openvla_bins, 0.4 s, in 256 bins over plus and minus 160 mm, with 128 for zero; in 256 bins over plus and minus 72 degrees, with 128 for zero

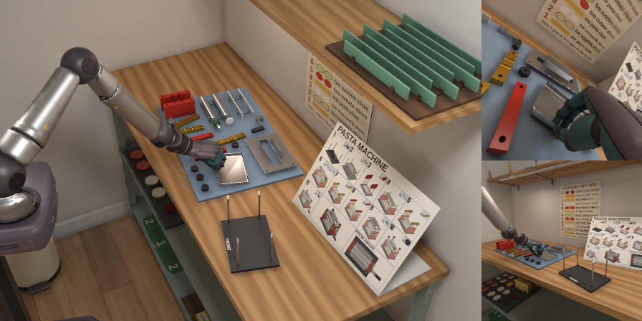R -84 17 1915, 29 69 66, 94 -33 -7, 0, tips 15 41 123, 23 54 125, 5 54 125, -10 40 62, -21 40 56. Base. Camera 1290, -1 -76 -65

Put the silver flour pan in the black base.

127 115 117 128 128 128 0 128 128 128 128 128 128 128 128 128 128 128 125 128 128 126 128 128 128
